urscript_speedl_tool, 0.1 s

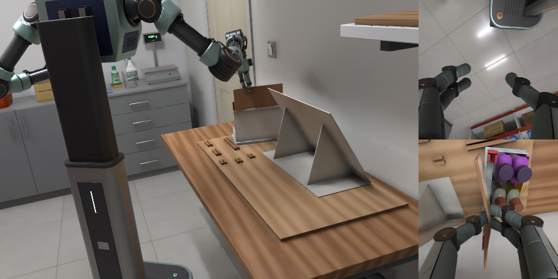R 138 397 1729, 19 98 5, -18 -2 98, 0, tips 0 -7 145, 12 8 146, -12 8 146. L -665 451 1739, 0 100 0, -29 0 -96, 49, tips 0 34 146, 12 -33 147, -12 -33 147. Base. Camera 667, -3 34 94, 99 10 0

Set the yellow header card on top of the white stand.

speedl(in_tool([0.000, 0.000, 0.000, 0.00, 0.00, 0.00]), a=5) # right
rq_move(255) # right
set_thumb([0.000, -0.031, 0.011]) # right
set_index([0.000, 0.020, 0.010]) # right
set_middle([0.000, 0.030, 0.010]) # right
speedl(in_tool([0.000, 0.000, 0.000, 0.00, 0.00, 0.00]), a=5) # left
rq_move(155) # left
set_thumb([0.000, 0.000, 0.000]) # left
set_index([0.000, 0.000, 0.000]) # left
set_middle([0.000, 0.000, 0.000]) # left
set_base([0.000, 0.000, 0.00])
